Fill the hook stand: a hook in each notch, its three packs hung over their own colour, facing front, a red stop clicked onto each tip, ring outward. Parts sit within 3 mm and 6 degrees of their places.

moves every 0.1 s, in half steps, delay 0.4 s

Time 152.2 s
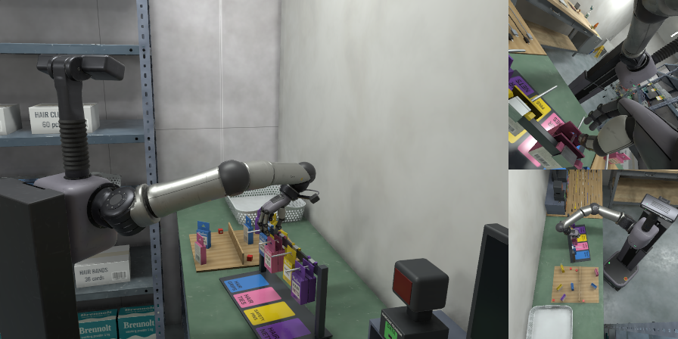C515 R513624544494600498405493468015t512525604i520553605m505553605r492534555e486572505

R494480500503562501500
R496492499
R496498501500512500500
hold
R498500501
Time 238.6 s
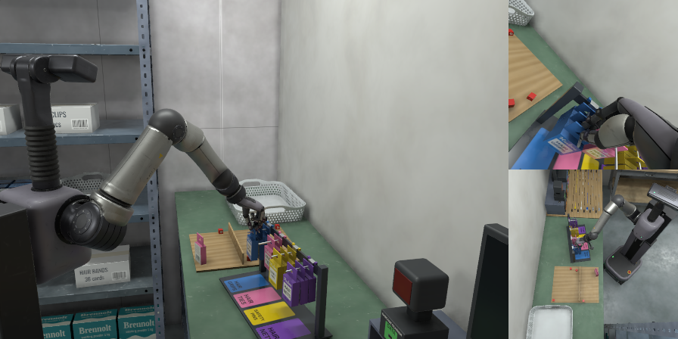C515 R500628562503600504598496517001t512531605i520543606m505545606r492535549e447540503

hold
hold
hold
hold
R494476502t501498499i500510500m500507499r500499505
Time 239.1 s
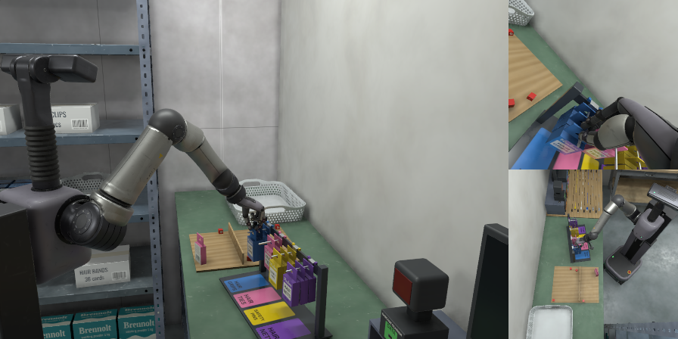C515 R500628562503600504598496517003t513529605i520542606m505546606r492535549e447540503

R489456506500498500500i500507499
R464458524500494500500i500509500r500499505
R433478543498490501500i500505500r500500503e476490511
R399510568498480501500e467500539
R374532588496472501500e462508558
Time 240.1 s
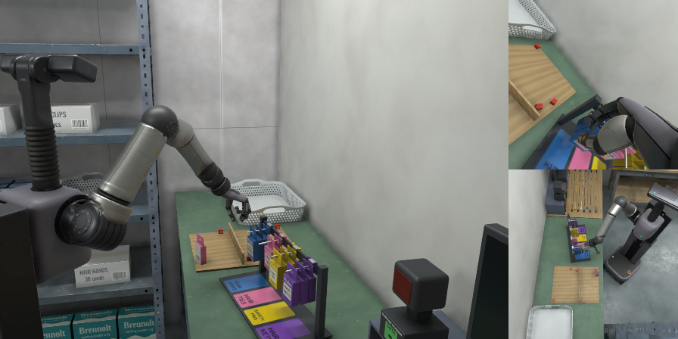C515 R484626574502600503596497529014t513526604i520552605m505553605r492534555e442538506

R406560564498478501500e469544560
R438554541e478538546
R465546521
R482530509
R492518503
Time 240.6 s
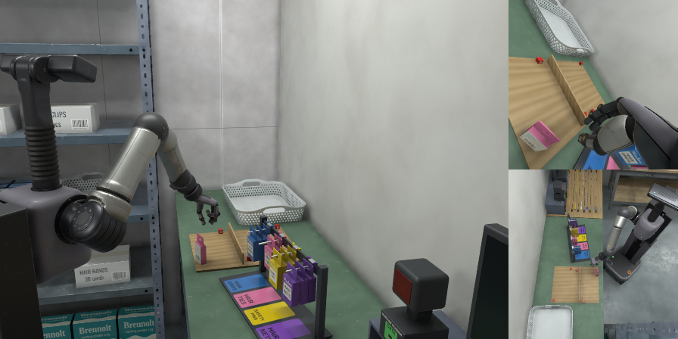C515 R458637592500600500587500550014t513526604i520552605m505553605r492534555e432544521

R496510499
hold
R500502500
hold
hold
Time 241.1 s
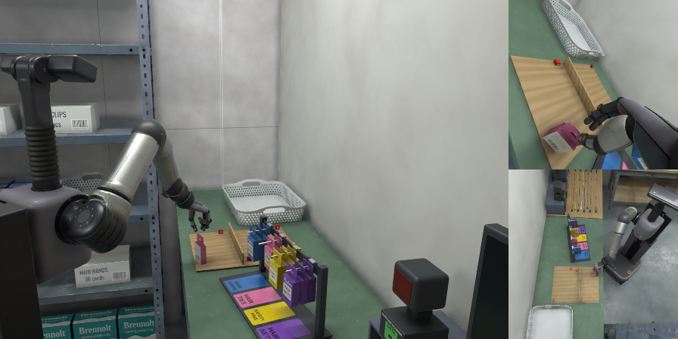C515 R452645597500600500585500553014t513526604i520552605m505553605r492534555e429550528

R499498498
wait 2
R499512498501500502500
R501524497
R501530497
R499526498
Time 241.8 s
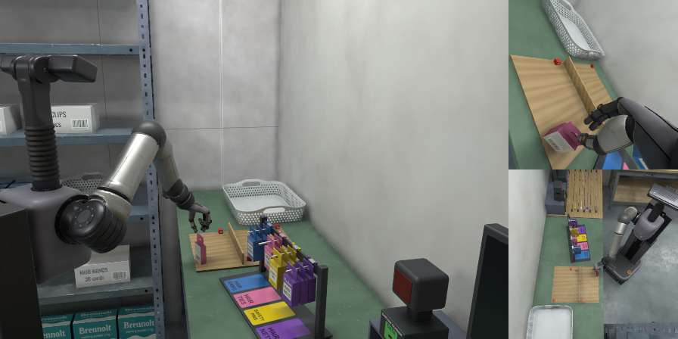C515 R452646597500600500585500553014t513526604i520552605m505553605r492534555e429550528

R497516499
hold
hold
hold
hold
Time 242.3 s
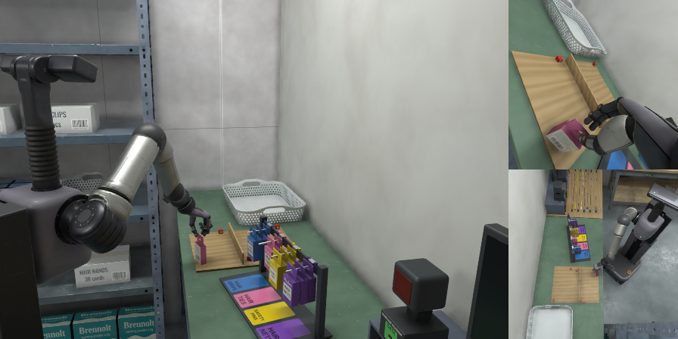C515 R452650596499600500585500553014t513526604i520552605m505553605r492534555e428552530

hold
R499500498
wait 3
Rt500504500i500496500m500496500
Rt500505500i500495500
Ri500495500m500496500
Rt500504500i500494500m500495500
Rt500504500i500494500
Rt500504500m500495500
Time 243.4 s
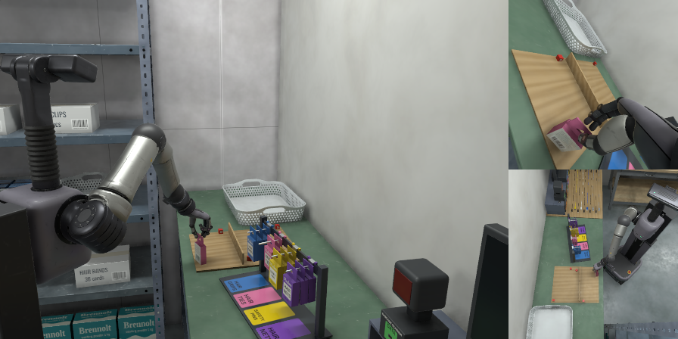C515 R452651596499600500585500553011t513528604i520551606m505551605r492534555e428553531

R499496498t500502500i500498499m500498500
R502480499500496500500t500505498i499497498m500499499r500500499
R506464500500488500500t500508497i499496498m500498498r500500497
R516452503500460500500
R529450502500432500500t501507498i499495499m500496499e566472447
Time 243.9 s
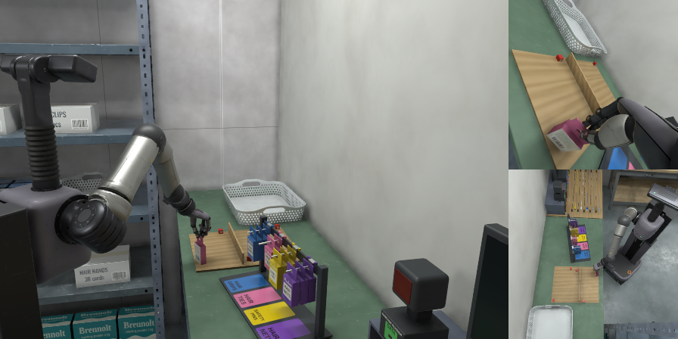C515 R452651596500600500585500553000t513532605i520544606m505545605r492534555e428553531

R537454495500410500500r500500498e596480431
R540460486500402500500r500500498e626498414
R535464466502408499500r500500498
R525464446502420499500t501508497i499497499r500500498
R516464426502446499500
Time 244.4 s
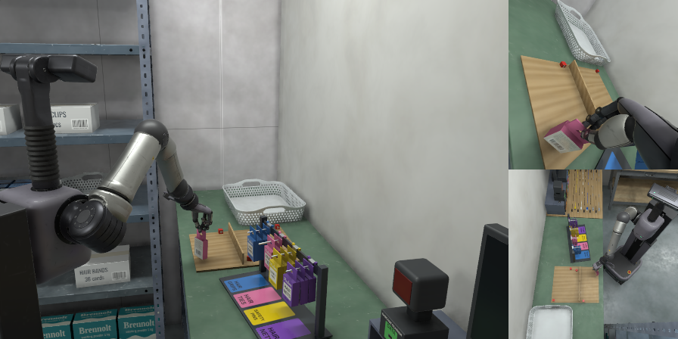C515 R455644597499600500570501571000t513533604i521543606m505545605r492534553e437548523

R506466415502470499500
R500474423m499497498r499501499
R496482442
R497490463
R499494479e510500475
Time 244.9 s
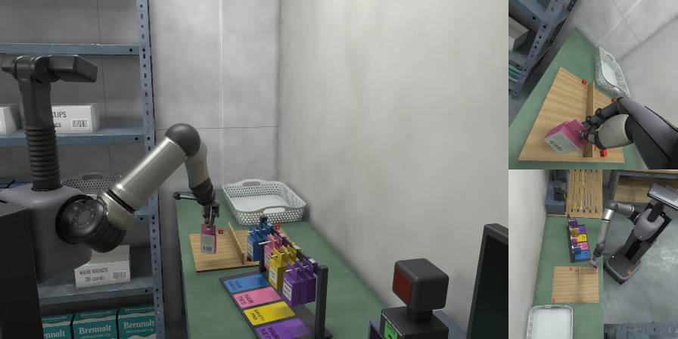C515 R461637589499600500526500597000t513533604i521543606m506544605r492534550e456549506

R500498489e509504484
R500498494e507504491
hold
hold
Ri498496498r500501499
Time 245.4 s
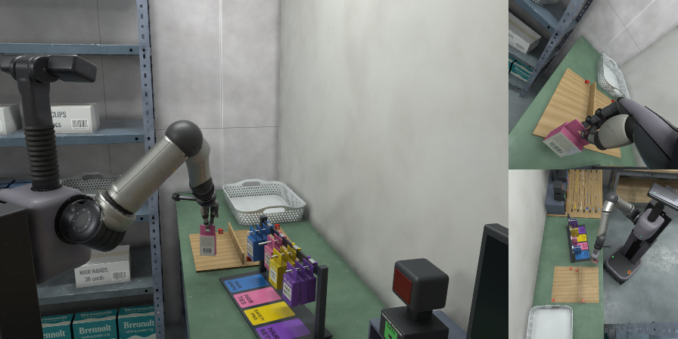C515 R462634578500600500520500598000t513533604i521543606m505544605r491535549e458546495

hold
hold
B503502497
B511508490
B523515479
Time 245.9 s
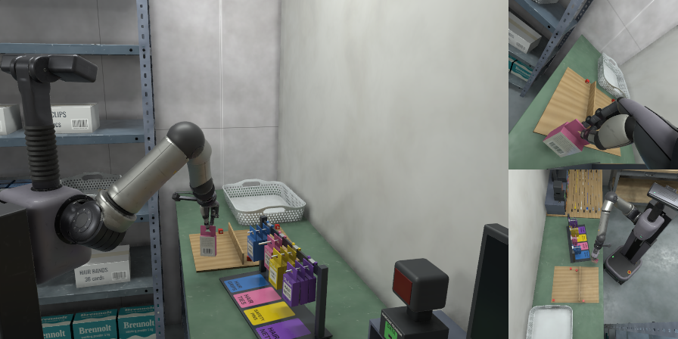C515 R462634577500600500520500598000t513533604i520543606m505544605r491535549e459546494

B535523468
B545528460
B551531455
B552532453
B550531455
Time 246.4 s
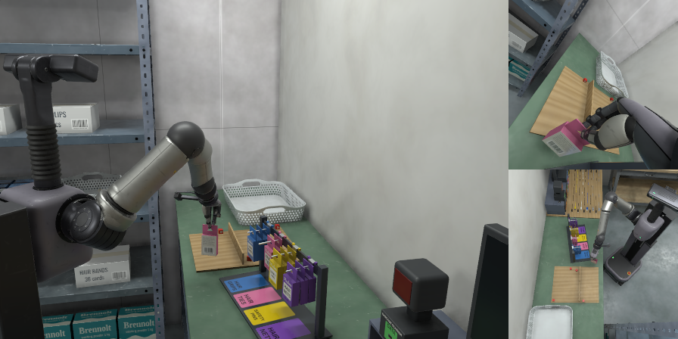C515 R464633579500600501523499597000t513533604i520543605m505544605r491536548e459546497

B544528460
B536523467
B525516477
B512508488
hold
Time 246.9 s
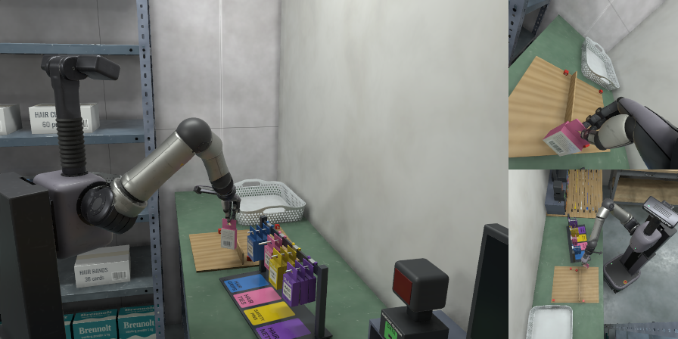C515 R482634595500600500540500592000t513533604i520543605m505544605r491536548e463546515

hold
hold
hold
hold
hold
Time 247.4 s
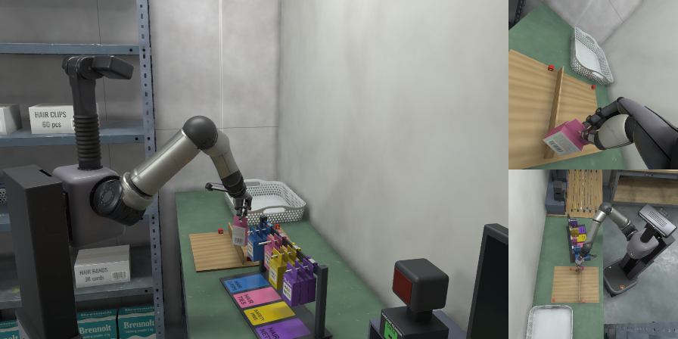C515 R488634598500600500545500589000t513533604i520543605m505544605r491536548e464546518

hold
R495478493
R494460483500492500500
R490448461500470500500
R485450435500444500500
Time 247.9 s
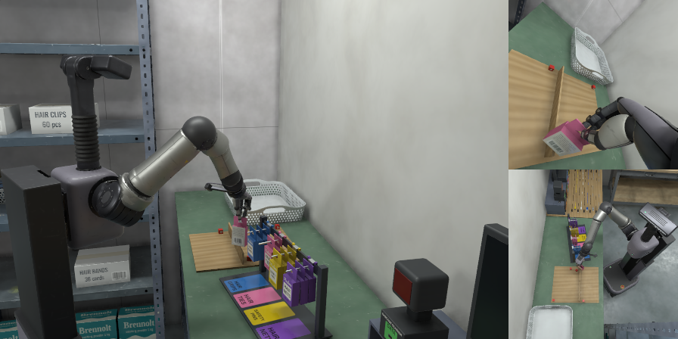C515 R488634598500600500545500589000t513533604i520543605m505544605r491536548e464546518

R485464418500420500500
R483478412500406500500
R484490414500398500500
R485496416500396500500
R485500416500394500500
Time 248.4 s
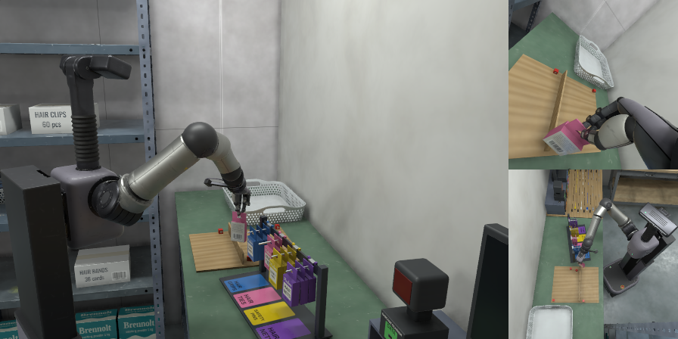C515 R487627593500600500534500594000t513533604i520543605m505544605r491536548e467550506

R488502415501394502500
R494502413501394502500
R499502413501394502500
R503502414500394500500
R508504416498394501500
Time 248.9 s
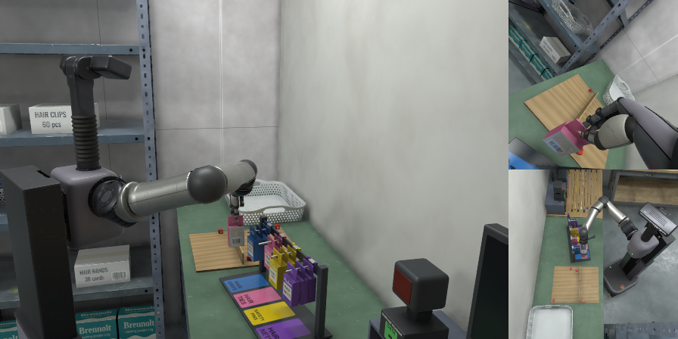C515 R485625576501600499468501595000t513533604i520543605m505544605r491536548e472572485

R517504417498396501500
R524504419498396501500
R531504421498396501500e511500524
R538506423497398499500
R549506429496408499500
